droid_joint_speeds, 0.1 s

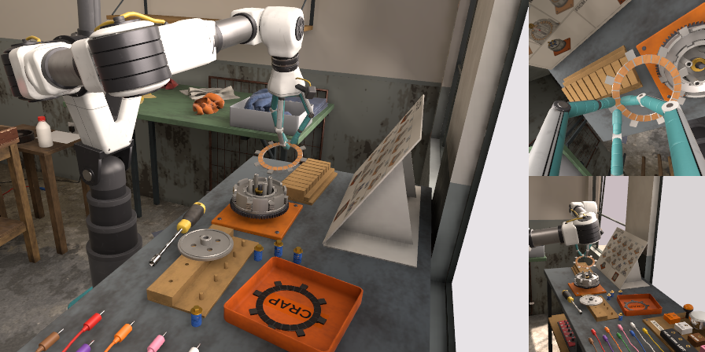R joints 106 22 -85 112 103 -77 -122, 501 125 150, -1 30 -95, -84 -51 -15, 11, tips 0 -9 199, 11 7 200, -11 7 200. Torso joints 291. Base. Camera 848 -803 482, -37 84 -40, 91 42 4

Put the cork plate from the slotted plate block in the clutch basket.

[0.11, 0.10, -0.16, 0.16, 0.05, -0.42, 0.04, 1.00, 0.000, 0.000, 0.000, 0.000, 0.000, 0.000, 0.000, 0.000, 0.000, 0.000, 0.000, 0.000, 0.00]
